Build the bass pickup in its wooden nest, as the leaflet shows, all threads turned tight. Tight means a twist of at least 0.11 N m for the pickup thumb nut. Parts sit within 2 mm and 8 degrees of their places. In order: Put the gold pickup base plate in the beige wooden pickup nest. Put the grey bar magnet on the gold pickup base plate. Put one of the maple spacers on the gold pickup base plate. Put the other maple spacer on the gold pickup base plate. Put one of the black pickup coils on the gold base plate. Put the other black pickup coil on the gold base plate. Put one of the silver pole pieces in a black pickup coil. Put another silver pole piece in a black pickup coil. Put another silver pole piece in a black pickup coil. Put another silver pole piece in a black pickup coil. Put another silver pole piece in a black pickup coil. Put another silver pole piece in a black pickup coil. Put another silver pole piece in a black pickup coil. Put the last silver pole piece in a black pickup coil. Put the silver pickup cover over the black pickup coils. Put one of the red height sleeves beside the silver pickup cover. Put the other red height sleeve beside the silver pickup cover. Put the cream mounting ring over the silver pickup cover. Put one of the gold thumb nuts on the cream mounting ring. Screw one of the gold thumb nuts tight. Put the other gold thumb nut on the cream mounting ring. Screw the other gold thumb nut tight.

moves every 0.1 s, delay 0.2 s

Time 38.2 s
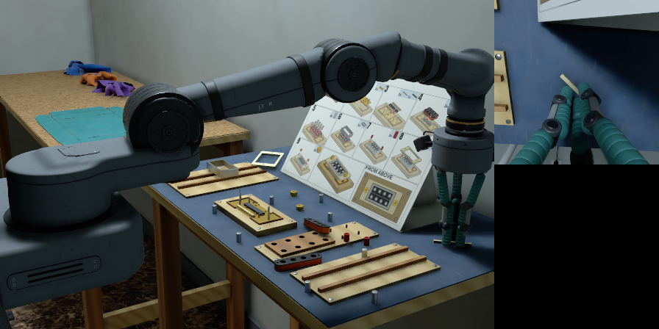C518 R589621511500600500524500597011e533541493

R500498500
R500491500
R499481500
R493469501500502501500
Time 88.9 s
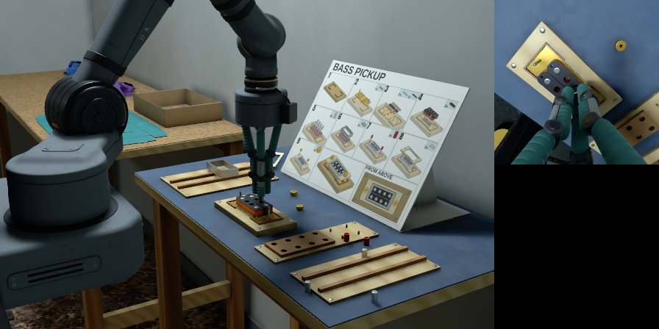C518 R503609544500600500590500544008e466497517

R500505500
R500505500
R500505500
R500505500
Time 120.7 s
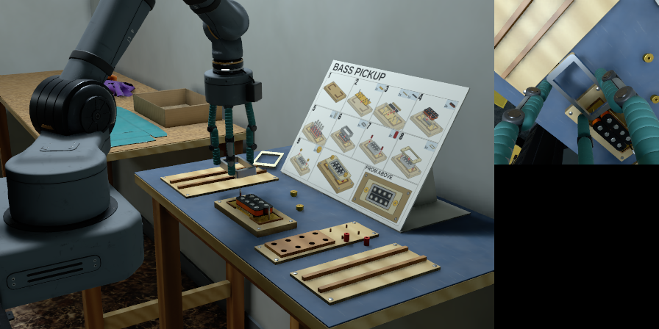C518 R488604573503600506589495546068e455500528

R513500452500499499500
R511502460
R508507470500500500500
R505511482500500500500
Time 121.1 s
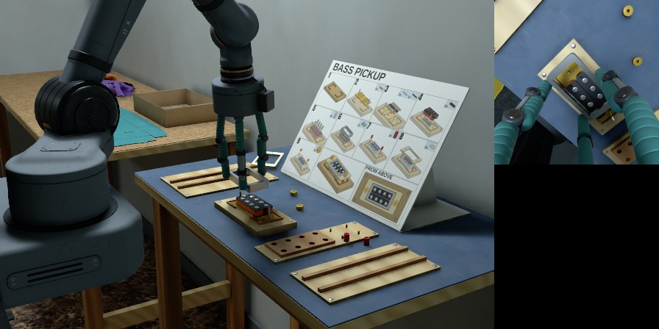C518 R494604548505600509587492548068e456493515

R503513493
R501510499
hold
hold
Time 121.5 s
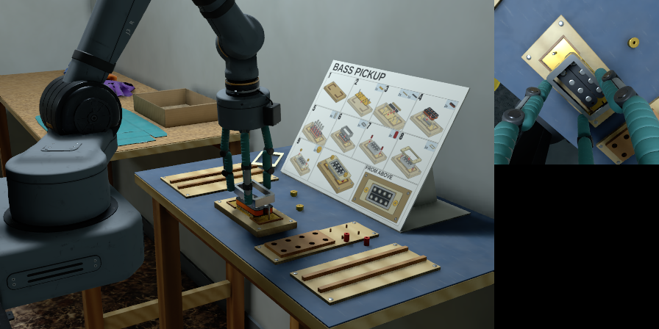C518 R496608542504600509587492548068e459493512

hold
hold
R500501500
R500502500
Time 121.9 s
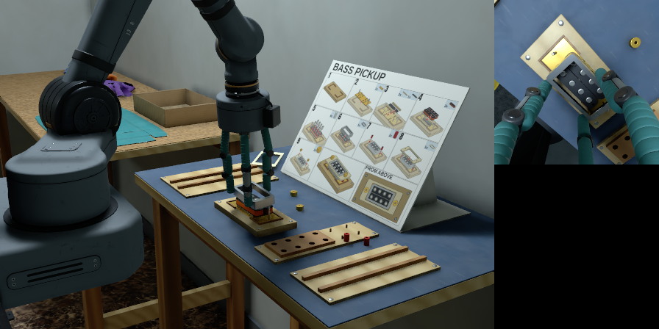C518 R496609542505600509587492548068e459493512

R500504500501500500500
R500504501
R500503502
R500502502499499500500
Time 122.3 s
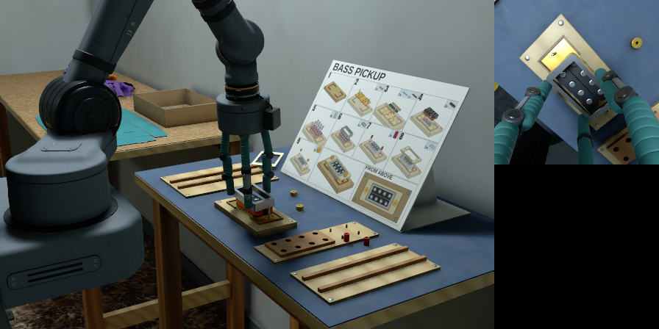C518 R496610542505599509587492548068e460493512

R501501502498499501500
R501501501497500502500
R501501501497500502500
R501502501497500502500
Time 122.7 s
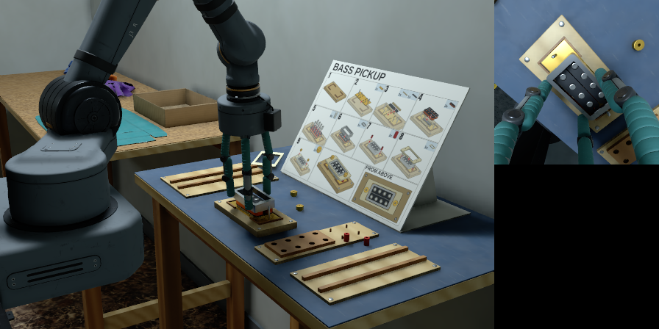C518 R497611543503600507587493549068e461494514

R501502501497500501500
R500502500497500501500
R500503500498500501500
R500504500
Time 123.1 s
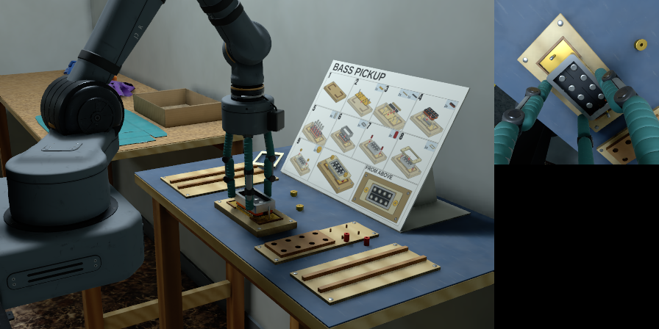C518 R497612543501600503587498549068e463496516

R500504500
R499505499
R499505499
hold
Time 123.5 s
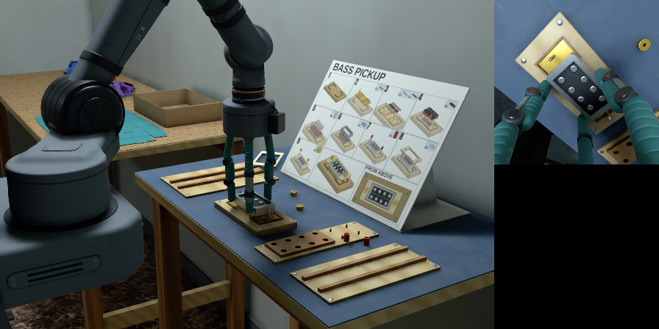C518 R497614543500600501587499549068e464497517

hold
hold
hold
R500501500
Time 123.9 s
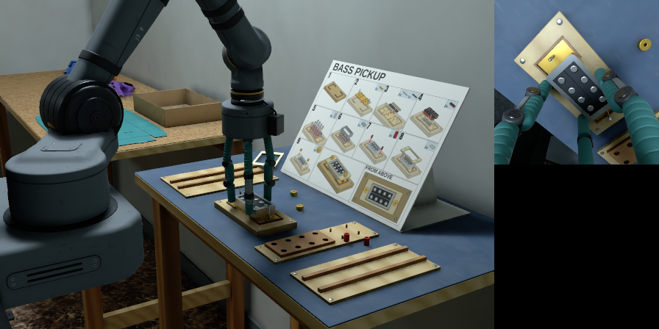C518 R497614543501600501587499549068e464497518

hold
R500501500500500500510
R500501500500500501508
R500501500
